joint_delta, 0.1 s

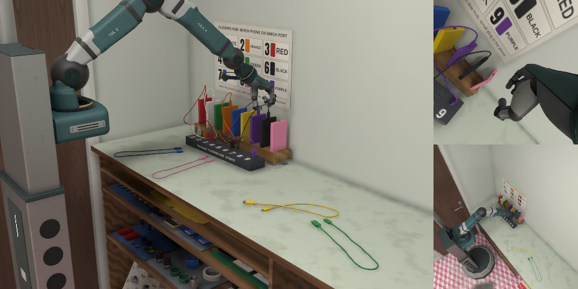R joints 14 44 88 5 -18, 721 -158 231, 7 -21 -98, 100 1 7, 17, tips 17 25 107, 17 69 108, 6 44 74. Torso joints 741. Base. Camera -550 -1573 732, 56 76 -32, 80 -60 -1

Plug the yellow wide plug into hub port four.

R532494568433461501t500499501i500500500m500500500 B500500500
